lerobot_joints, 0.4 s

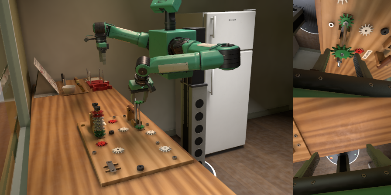R joints 107 32 -90 111 -73 94 -101, 493 -86 310, 0 0 -100, 0 -100 0, 110. L joints 62 94 -67 120 -67 73 -64, 410 409 177, 1 -45 -89, 100 6 -1, 55. Torso joints 685. Base. Camera 768 1620 580, -30 -91 -30, -94 32 -4
{"right_j1.pos": 107.4, "right_j2.pos": 32.3, "right_j3.pos": -89.6, "right_j4.pos": 111.0, "right_j5.pos": -72.8, "right_j6.pos": 93.7, "right_j7.pos": -100.6, "right_grip.pos": 100, "left_j1.pos": 62.1, "left_j2.pos": 93.8, "left_j3.pos": -66.6, "left_j4.pos": 120.5, "left_j5.pos": -66.7, "left_j6.pos": 73.1, "left_j7.pos": -64.0, "left_grip.pos": 50, "t1.pos": 685.4, "forward.pos": 0.0, "left.pos": 0.0, "turn_left.pos": 0.0}

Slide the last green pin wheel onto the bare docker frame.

{"right_j1.pos": 107.4, "right_j2.pos": 32.3, "right_j3.pos": -89.6, "right_j4.pos": 111.0, "right_j5.pos": -72.8, "right_j6.pos": 93.7, "right_j7.pos": -100.6, "right_grip.pos": 100, "left_j1.pos": 55.9, "left_j2.pos": 92.0, "left_j3.pos": -71.5, "left_j4.pos": 118.8, "left_j5.pos": -71.1, "left_j6.pos": 64.2, "left_j7.pos": -67.6, "left_grip.pos": 41, "t1.pos": 685.4, "forward.pos": 0.0, "left.pos": 0.0, "turn_left.pos": 0.0}
